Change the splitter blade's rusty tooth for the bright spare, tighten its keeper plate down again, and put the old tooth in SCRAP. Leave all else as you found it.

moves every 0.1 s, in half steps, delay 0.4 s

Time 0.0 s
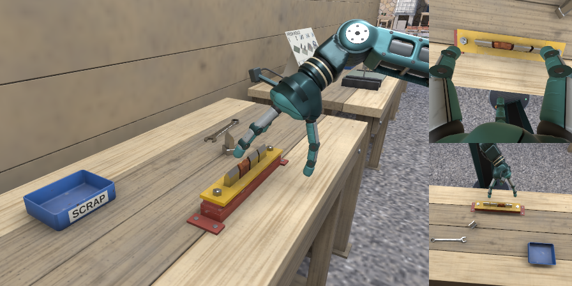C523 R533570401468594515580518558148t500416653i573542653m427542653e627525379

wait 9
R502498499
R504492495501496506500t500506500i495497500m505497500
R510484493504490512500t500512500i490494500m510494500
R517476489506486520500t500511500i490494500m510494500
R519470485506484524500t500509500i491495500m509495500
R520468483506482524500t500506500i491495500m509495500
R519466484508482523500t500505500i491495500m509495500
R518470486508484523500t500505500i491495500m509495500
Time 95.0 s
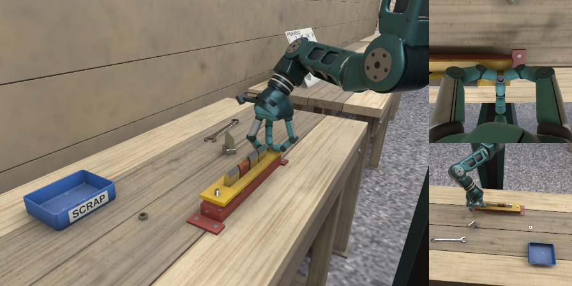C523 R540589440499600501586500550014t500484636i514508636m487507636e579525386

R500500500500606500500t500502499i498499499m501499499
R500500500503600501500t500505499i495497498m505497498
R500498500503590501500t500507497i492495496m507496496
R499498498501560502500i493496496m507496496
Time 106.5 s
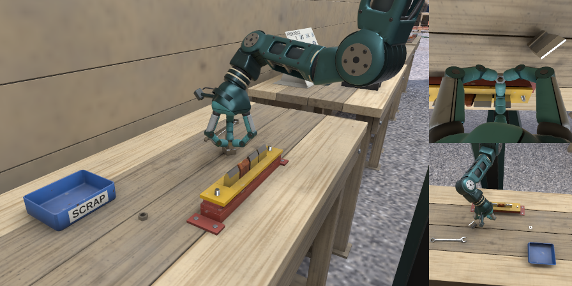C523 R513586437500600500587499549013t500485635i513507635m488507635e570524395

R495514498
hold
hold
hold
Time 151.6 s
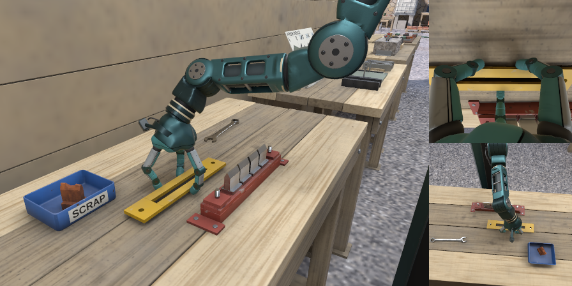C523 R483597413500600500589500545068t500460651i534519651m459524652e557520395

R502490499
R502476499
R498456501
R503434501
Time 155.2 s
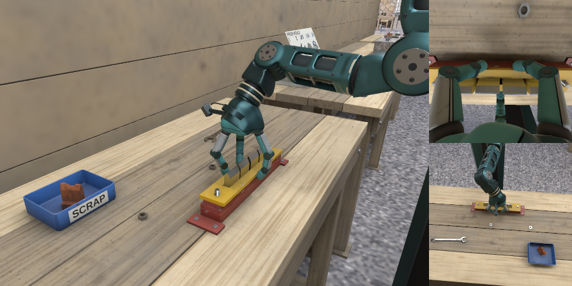C523 R520588416500600500588500547063t500464651i530517650m457525653e584524380

hold
hold
R500496500
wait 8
R500500500
Rt500503499i492495498m522487495
Rt500493501i504502501m509495499
Rt500485502i514508502m499501500
Rt500485502i515509502m497502500
Rt500488501i515508501
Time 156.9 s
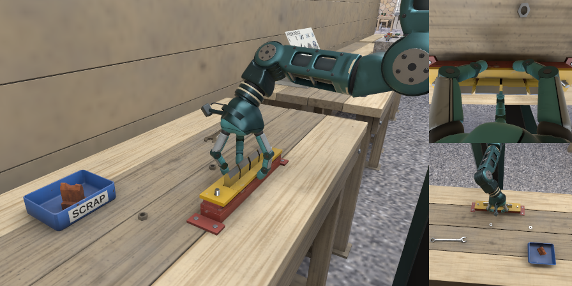C523 R520588416500600500588500547063t500464651i530517650m457525653e584524380

Rt500496500i506504500
Ri501501500
Rt500501500
hold
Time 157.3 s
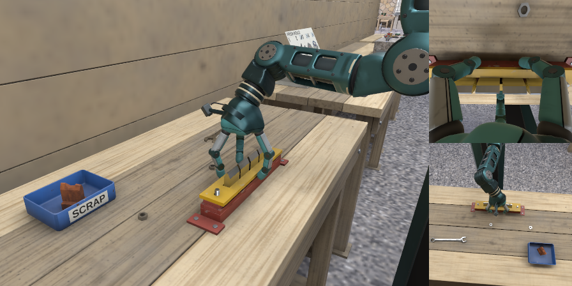C523 R520588416500600500588500547084t500449653i543525653m455526653e584524380

hold
R502480499t500505500i496498500m504498500
R499460498t500510497i491495498m509495497
R486444489501496502500t500512494i490494495m510494495
R466440477500492500500t500512489i490494490m510494490
R440450462500484500500t500512487i489494486m511494487
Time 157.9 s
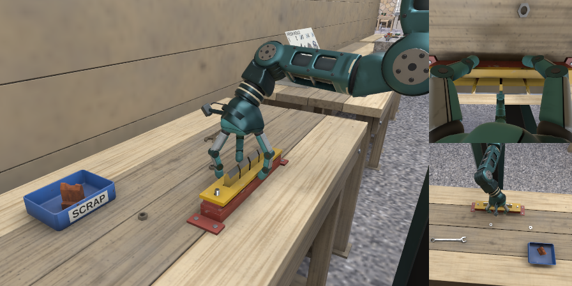C523 R520588416500600500588500547089t500448653i546526653m454526653e584524380

R420466449500478500500t500512490i490494489m510494489
R409488441499474498500i491495494m509495494
R406504441499470498500i492496498m507496498
R409520441498470501500m505497499
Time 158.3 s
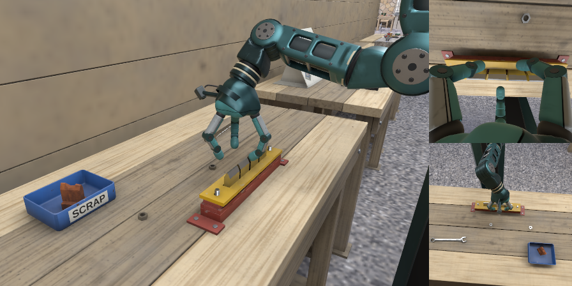C523 R515576412500600500586500551059t500463644i533519646m467519645e584524381

R412532444498470501500t500502499
R423542452498474501500t500494502i498499499
R433544458499478503500t500501499i496498498m505497498
R444546466499484503500t500501499i499499499m501500499
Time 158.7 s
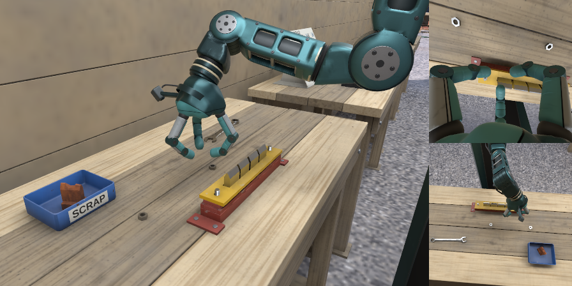C523 R496575400501600501574499567036t500473637i522513637m478513637e572524388

R453544470498488501500t500506498i497498499m503498499
R463538476498490501500t500506498i496498498m504498498
R469532480501492502500t500501501i501501501m499500501
R476526483501494502500t500501501i503502501m497502501
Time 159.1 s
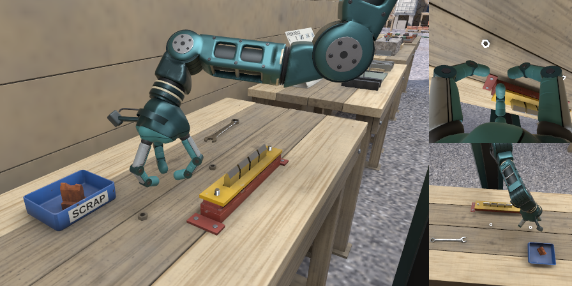C523 R480583390501600500561499579031t500471637i519511636m481511636e556521390

R481518490i504502502m496502502
R491508496498498501500
R497502499
hold
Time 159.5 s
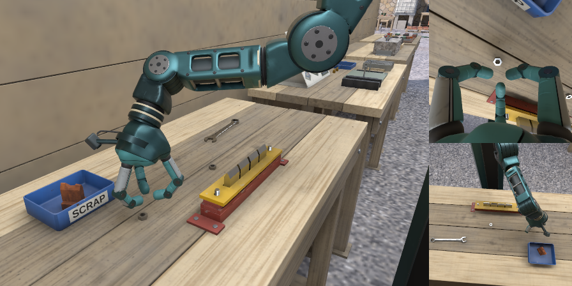C523 R472591385501600501555499583026t500476636i517510635m483510635e545517390

hold
hold
R498514501501502502500
R496528502
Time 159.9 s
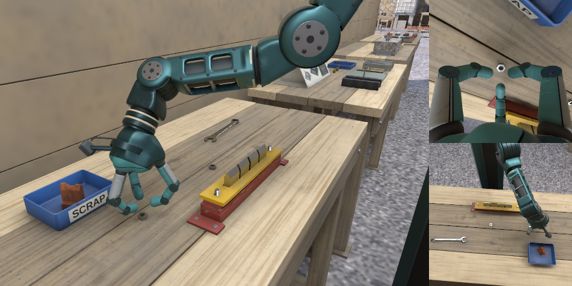C523 R470593384501600500554500584030t500477636i520512636m480512636e542515390

R498532501500502500500
R498528501
R500522500
R500514500
hold
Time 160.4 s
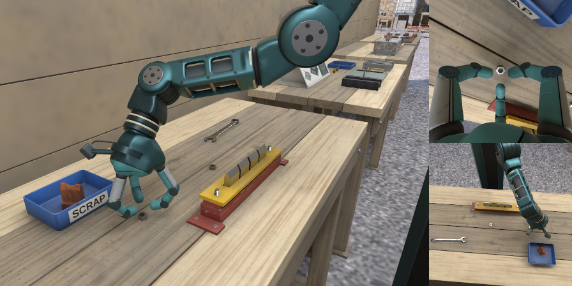C523 R470596384500600500555500583030t500477636i520512636m480512636e541515390

hold
R500500500
Rt500506500i496497500m504497500
hold
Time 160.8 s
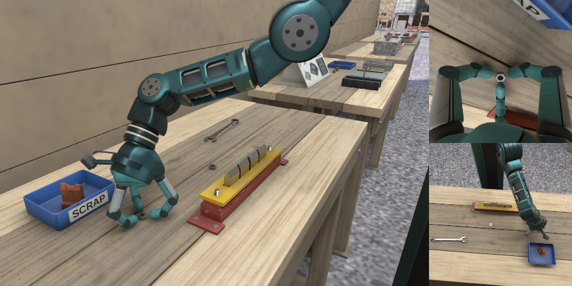C523 R470601384500600500556500583030t500477636i520512636m480512636e538513390

Rt500505500i496497500m504497500
Rt500504500i495497500m505497500
Rt500503500
Rt500500499i498499499m502499499
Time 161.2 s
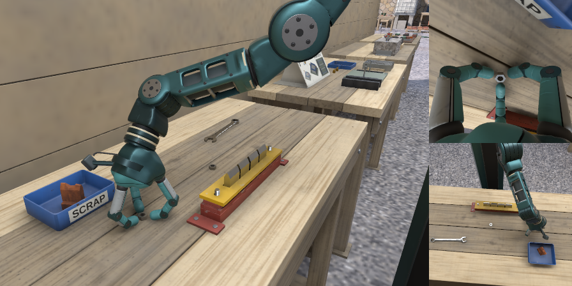C523 R470601384500600500556500583025t500480637i518511637m481511637e538513390

Rt500502498i496498497m504498497
Rt500503497i494497495m506497495
Ri495497496m505497496
Rt500503498i495497497m505497497
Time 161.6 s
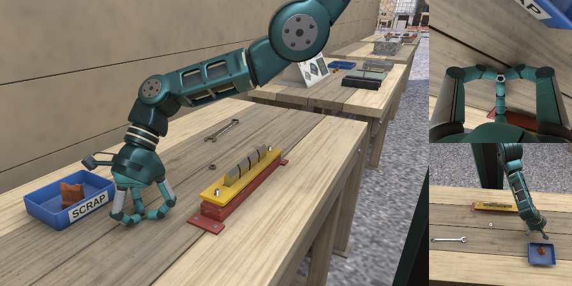C523 R470601384500600500556500583015t500484637i514508637m486508637e538513390

Rt500503499
hold
hold
R500496500
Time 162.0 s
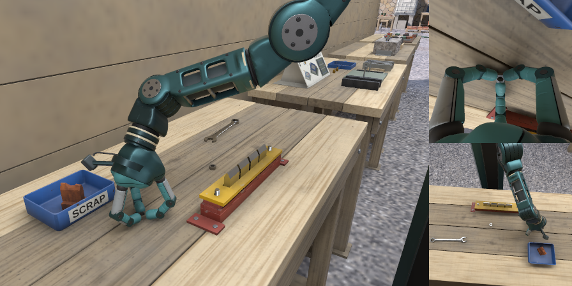C523 R470601384500600500556500583013t500485635i513507635m487507635e538513390

R500492500
R500486500
R500482500
R500472500
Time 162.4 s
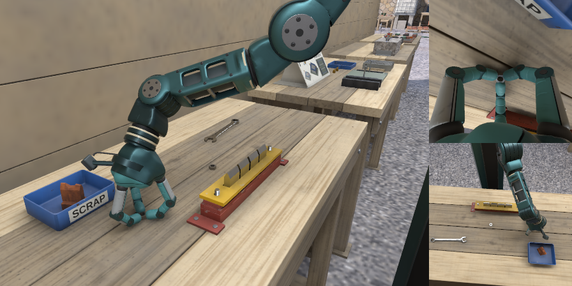C523 R470601384500600500556500583013t500485636i513507635m487507635e538513390

R504464500500502500500
R523460501500508500500
R545460504500514500500
R571464506500520500500
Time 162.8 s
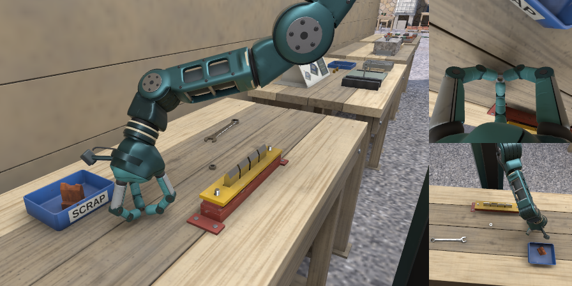C523 R470598384500600500556500583013t500485636i513507635m487507635e539514390

R587472507500524500500
R590478508500526500500
R582480507500526500500
R573482507501522497500
